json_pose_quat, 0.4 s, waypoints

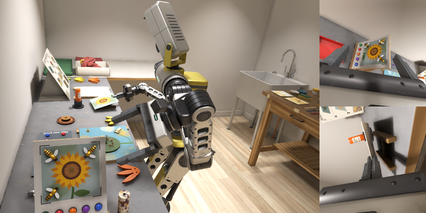R 327 -377 61, 92 31 -25, -24 -8 -97, 0. L 300 619 352, 85 -10 -51, 14 -90 41, 110. Base. Camera 310 1116 660, -18 -90 -39, -98 14 12
{"right": {"position": [0.327, -0.377, 0.061], "rotation": [0.495, -0.643, 0.462, -0.357], "gripper": 0.000}, "left": {"position": [0.300, 0.619, 0.352], "rotation": [0.148, 0.854, 0.165, 0.471], "gripper": 0.110}, "base": [0.000, 0.000, 0.000]}

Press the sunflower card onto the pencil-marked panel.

{"right": {"position": [0.325, -0.388, 0.087], "rotation": [0.494, -0.641, 0.465, -0.359]}}
